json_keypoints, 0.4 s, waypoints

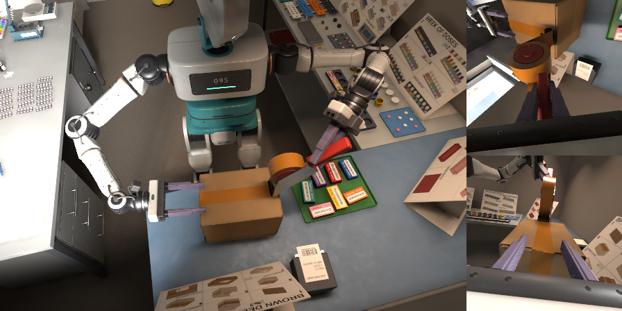R 472 -100 206, 0 100 -9, 100 0 0, 76. L 472 248 364, 58 -58 -58, -1 71 -71, 22. Base. Camera 886 -30 1086, -54 5 -84, 11 99 -1
{"right": {"points": [471.8, -219.9, 217.5, 423.9, -100.5, 206.1, 519.5, -100.4, 206.3]}, "left": {"points": [402.9, 317.0, 433.1, 472.1, 262.6, 348.9, 472.3, 233.1, 378.5]}, "base": [0.0, 0.0, 0.000]}

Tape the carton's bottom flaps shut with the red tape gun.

{"right": {"points": [471.8, -220.9, 206.6, 424.0, -102.1, 189.8, 519.6, -102.1, 189.7]}, "left": {"points": [404.5, 364.2, 411.4, 474.3, 300.4, 336.9, 474.4, 286.6, 351.4]}, "base": [0.1, 0.0, 0.000]}
